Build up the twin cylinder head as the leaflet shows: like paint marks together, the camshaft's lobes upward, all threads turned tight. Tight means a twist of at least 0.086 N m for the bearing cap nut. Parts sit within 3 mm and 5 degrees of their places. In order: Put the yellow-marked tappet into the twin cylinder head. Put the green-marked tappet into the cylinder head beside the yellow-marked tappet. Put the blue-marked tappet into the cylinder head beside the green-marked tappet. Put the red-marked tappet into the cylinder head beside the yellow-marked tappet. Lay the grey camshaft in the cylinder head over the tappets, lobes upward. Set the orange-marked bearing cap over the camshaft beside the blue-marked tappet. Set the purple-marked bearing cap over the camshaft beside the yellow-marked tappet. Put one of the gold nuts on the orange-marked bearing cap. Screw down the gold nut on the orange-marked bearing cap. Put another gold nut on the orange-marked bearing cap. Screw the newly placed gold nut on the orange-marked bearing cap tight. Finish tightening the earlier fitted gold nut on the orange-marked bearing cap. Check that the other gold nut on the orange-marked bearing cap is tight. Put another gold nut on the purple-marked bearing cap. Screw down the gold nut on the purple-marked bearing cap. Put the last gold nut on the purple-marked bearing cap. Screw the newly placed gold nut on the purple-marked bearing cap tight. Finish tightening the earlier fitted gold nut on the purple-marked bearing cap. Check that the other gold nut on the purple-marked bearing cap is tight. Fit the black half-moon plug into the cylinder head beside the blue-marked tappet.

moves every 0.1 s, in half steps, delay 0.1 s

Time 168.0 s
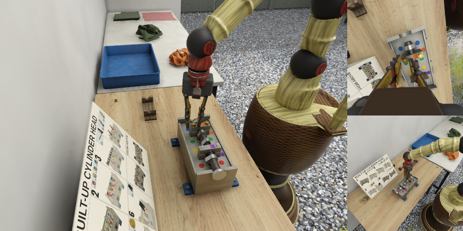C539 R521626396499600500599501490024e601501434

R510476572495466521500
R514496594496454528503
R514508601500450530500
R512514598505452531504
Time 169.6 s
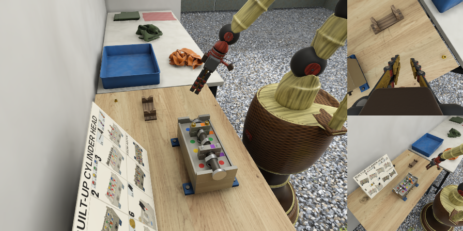C539 R532640475462592506523503597032e627498455

R518530603518454470500
R519528600514454468500
R518528599508454467500
R516524590503456470500
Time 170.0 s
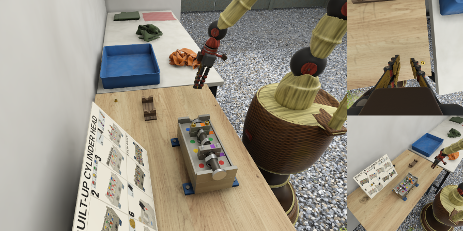C539 R536646496480598506488491599032e615501462

R514520577499462476500
R512516561499470481500
R509512546499476486500
R506508532500482490500
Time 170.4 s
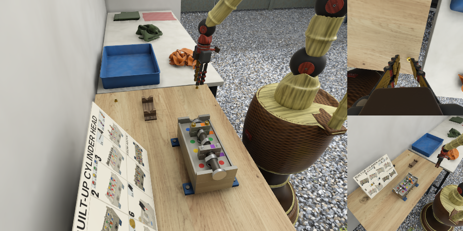C539 R538651511495600501461497592032e604505473

R507506522500488493500
R505502514499492496500
hold
hold
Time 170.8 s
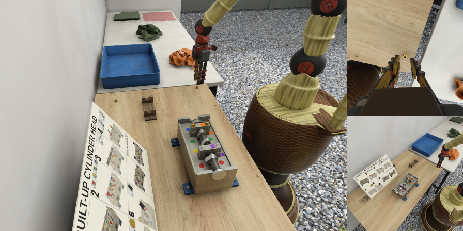C539 R539652516500600500453500588032e600507477

hold
hold
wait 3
R502498496
hold
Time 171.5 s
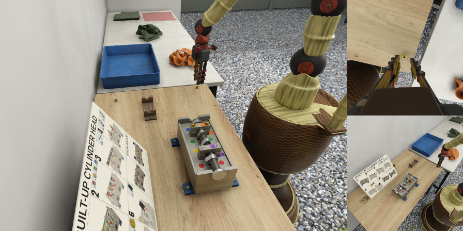C539 R539652516500600500453500588032e600507477

R502496496
hold
R502496499
R502500499500500500494
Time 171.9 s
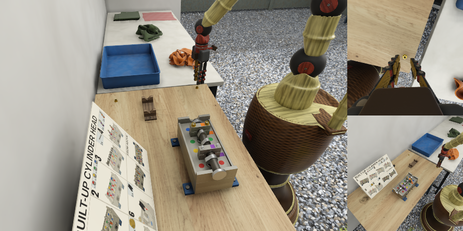C539 R539652515500600500453500588032e600507477

R499516496
R500534493500500500493
R500540493
R500532497
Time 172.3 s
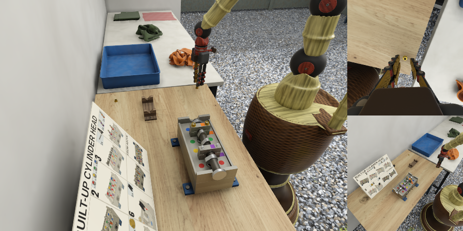C539 R538656515500600500453500588029e597509479

R502516499
hold
R503496498
R503496498500500500475
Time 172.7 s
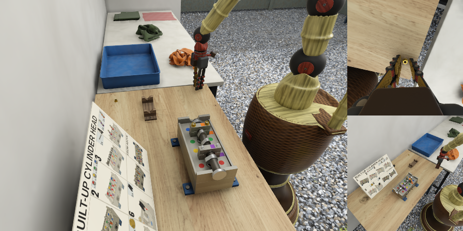C539 R538661514500600500453500588025e595511480

hold
hold
hold
hold
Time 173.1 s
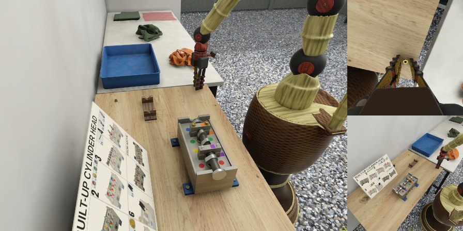C539 R538661514500600500453500588025e595511480

hold
hold
hold
hold
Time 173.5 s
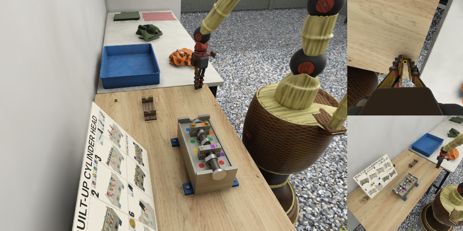C539 R538661514500600500453500588012e595511480

hold
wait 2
R501474494501498502500
R501450484502492503500
R501442454507476512500
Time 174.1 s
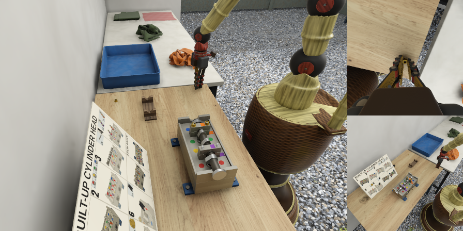C539 R538660514500600500453500588011e596510479

R502450424511462519500
R502460407515452524500
R501464403515450524500
R501468403512448523500
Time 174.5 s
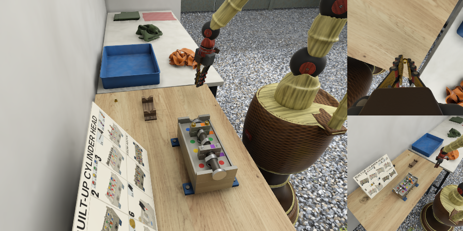C539 R538650503489599506437489577011e609503467

R500468401511448522500
R500468398511446519500
R500466396512446513500
R501464390510444507500
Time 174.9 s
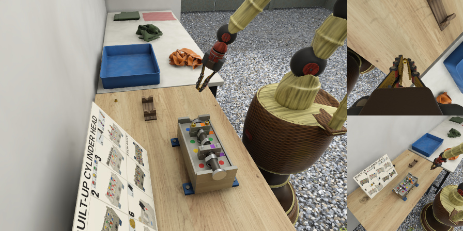C539 R537643479469594509415468542011e625499456

R500464388508442504500
R500466388507442502500
R500466388507442502500
R502464387508442504500
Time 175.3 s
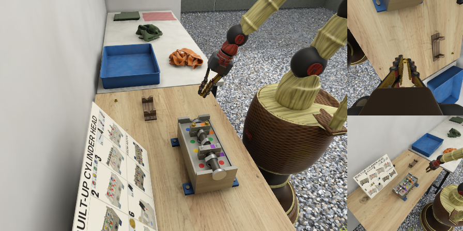C539 R537636456462593503407462502011e635497452

R502464387508444504500
R502464387508444504500
R500464388508442504500
R502464387510442503500
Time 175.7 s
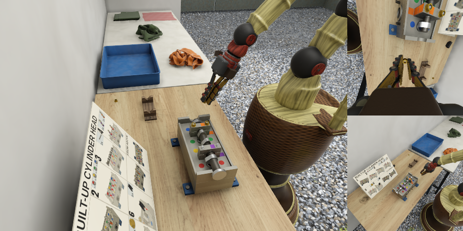C539 R537629433460591494416461462011e640496452

R503466389510444500500
R503468392511446492500
R503472396515446484500
R501480400517446480500
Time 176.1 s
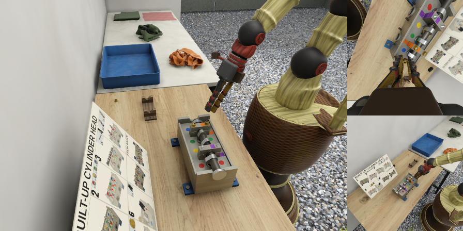C539 R538623410465593487438467429011e637495451

R501488403519448479500
R504494403519450479500
R504496408519450479500
R504498418515454479500
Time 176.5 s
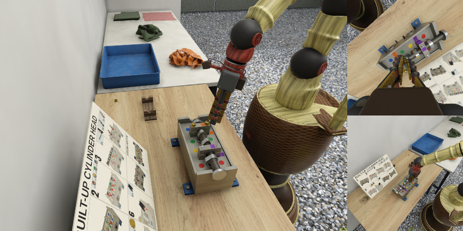C539 R538620388483598492466487407011e623495442

R502500432511462482500
R502504449508472487500
R501510464506480491500
R501512482501488494500
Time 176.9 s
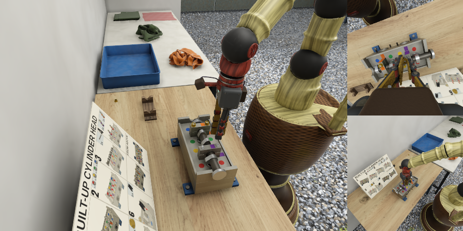C539 R538621373497600499493499400011e611499430

R501512494
R502508503
R502502503500500500500
hold
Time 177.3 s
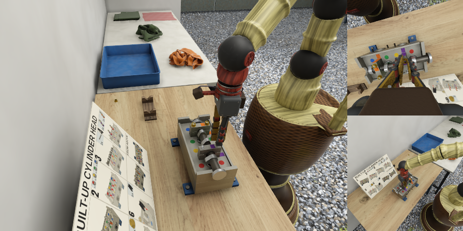C539 R538624370500600500498500400011e608500427

hold
hold
hold
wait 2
R501496504
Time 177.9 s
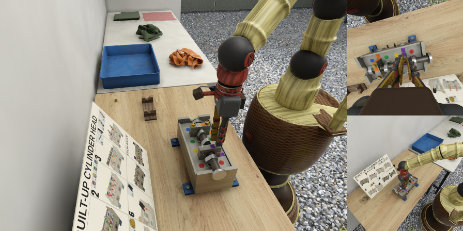C539 R538624370500600500499500400011e608500427

R502496506
hold
hold
hold
hold
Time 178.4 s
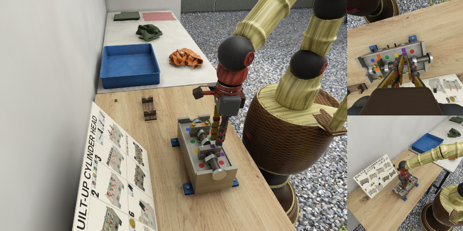C539 R538624371500600500499500400011e608500427

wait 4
R502502503
R502506503
R502510503
R501508502
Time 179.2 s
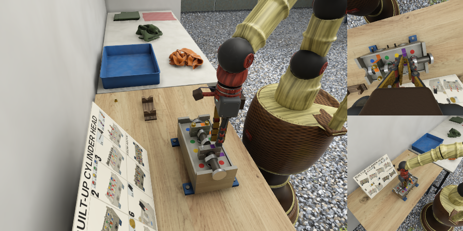C539 R538625371500600500499500400011e607500427

hold
R502500503
hold
hold
R502500503500522500500
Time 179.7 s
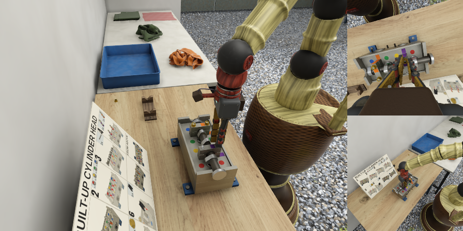C539 R538626371500600500499500400011e607501426

R502500503500548500500
R502500503500578500500
R502500503500600500500
R501500504500610500500
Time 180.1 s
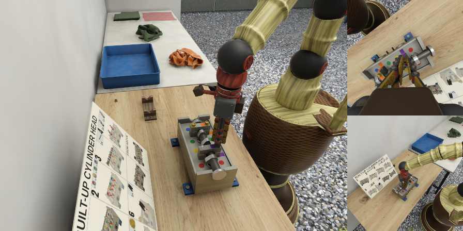C539 R538626371500600500458500409011e607501426

R501500504500612500500
R501500504500612500500
R501500504500612500500
R501500504500612500500
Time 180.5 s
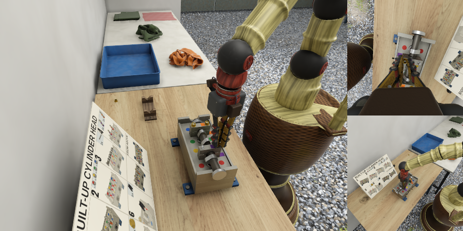C539 R538626371500600500405500468011e607501426

R502498503500612500500
R502498503500612500500
R502498503500612500500
R502498503499610498500
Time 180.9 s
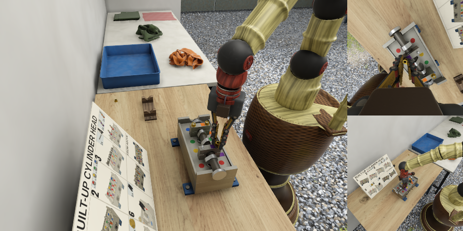C539 R538626371500600500408500538011e607501426

R504498505499610498500
R502498503500612500500
R502498503500612500500
R502498503500610500500
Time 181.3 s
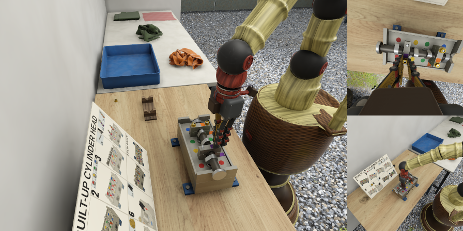C539 R538626371500600500474500597011e607501427

R502498503500610500500
R502498503500610500500
R502498503500612500500
R502498503500612500500
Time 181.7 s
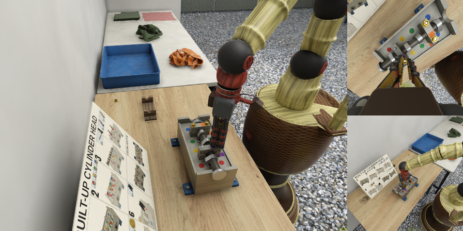C539 R538626371500600500552500585011e607501427

R502498503500610500500
R502498503500610500500
R502498503500612500500
R502498503500612500500
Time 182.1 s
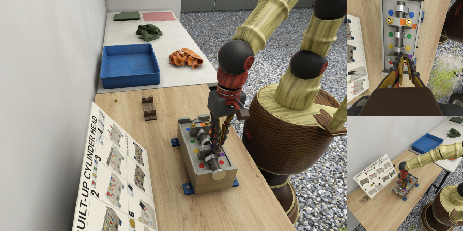C539 R538626371500600500598500520011e607501427

R502498503500606500500
R502498503500588500500
R502498503500564500510
R502498503500538500509
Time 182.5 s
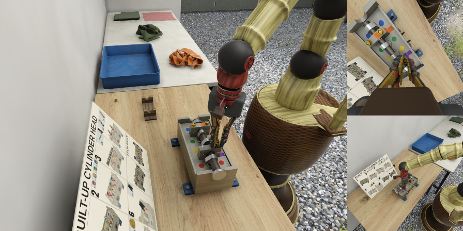C539 R538626371500600500588500452011e607501427

R502498503500510500500
R502498503500468500500
R501496502500430500500
R500496500500406500500
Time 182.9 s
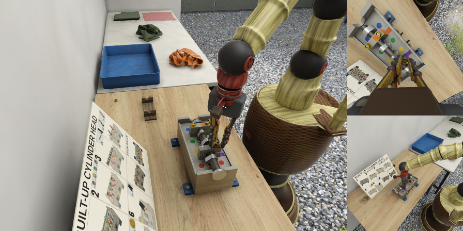C539 R538626371500600500590500457020e607501426

R501496502500394500500
R502496503500388500500
R501496502500386500500
R500496503500386500500
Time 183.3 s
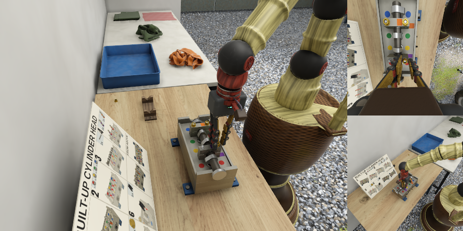C539 R538626371500600500594500533020e607501426

R500496503500386500500
R502496503499388498500
R502496503500388500500
R501496502500386500500
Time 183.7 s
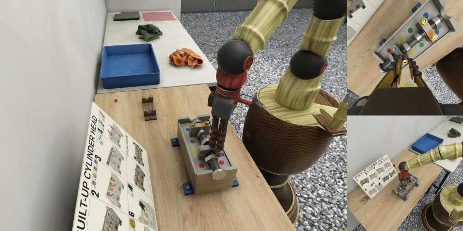C539 R538626371501600500539500592020e607501426

R501496502500386500500
R501498502500388500500
R501498504500388500500
R502496503500386500500
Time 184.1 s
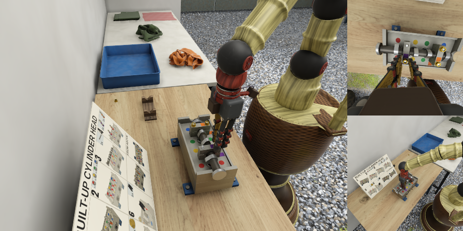C539 R538626371500600500458500591020e607501426

R501496502500386500500
R501496502500386500500
R501498502500388500500
R502496503498388501500
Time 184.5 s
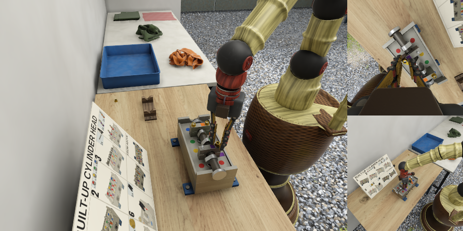C539 R538626371500600501405500530020e607501426

R502496503498386501500
R501496504500386500500
R500498503500388500500
R501498502500388500500
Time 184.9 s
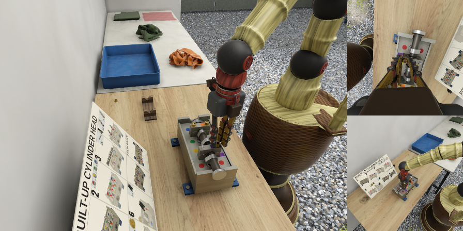C539 R538626371500600500414500450020e607501426

R501496502500388500500
R502496503500396500500
R501496502498412501480
R502496503498446501500
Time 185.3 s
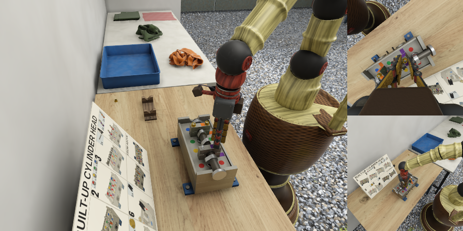C539 R538626371500600501466501406020e607501426

R502496503500478500500
hold
hold
hold
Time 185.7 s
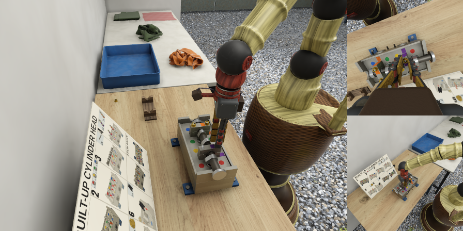C539 R538626371500600500490500400013e607501426

hold
hold
hold
R502496503500534500500
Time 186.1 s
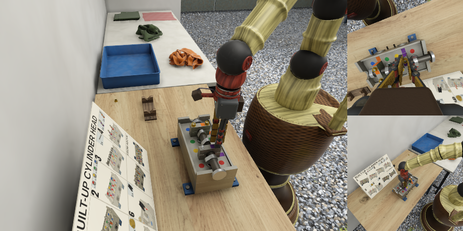C539 R538626371500600500490500400012e607501426

R502496503500572500500
R502496503500596500500
R504496505500608500500
R504496505500612500500
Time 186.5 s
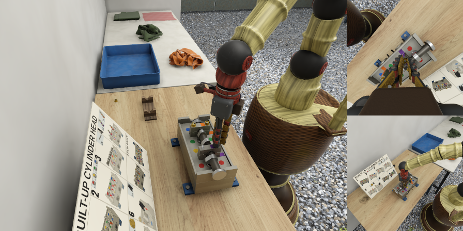C539 R538626371500600500449500414012e607501426

R504496505500612500500
R504496505500614500500
R504496505500614500500
R504496505500612500500
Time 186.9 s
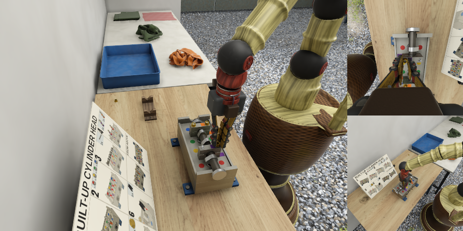C539 R538626371500600500401500490012e607501427

R502496503499612498500
R504496502499614498500
R504496502500614500500
R504496502502614499500
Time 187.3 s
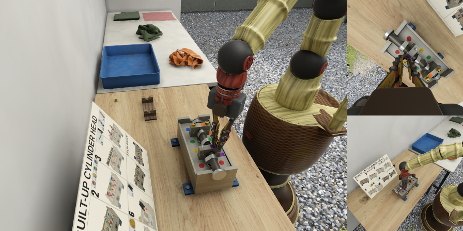C539 R538626371500600500425500567012e607501427

R504496502499614498500
R504496502499612498500
R504496502500612500500
R503496500500614500500
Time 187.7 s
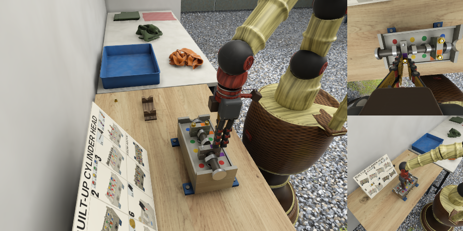C539 R538626371500600500499500600012e607501427

R501496502500614500500
R501496502499614498500
R501496502499612498500
R501496502500612500500
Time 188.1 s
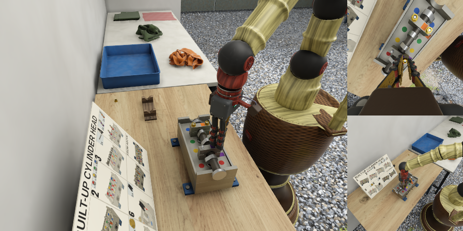C539 R538626371500600500573500568012e607501426

R501496502500614500500
R501496502500614500500
R501496502500612500500
R500496503500602500500
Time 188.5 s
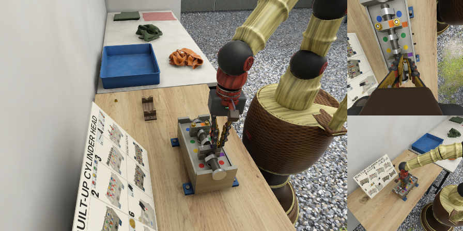C539 R538626371500600500600500502012e607501426

R501496504500588500510
R502496503500556500508
R502496503500518500500
R502496503500470500500
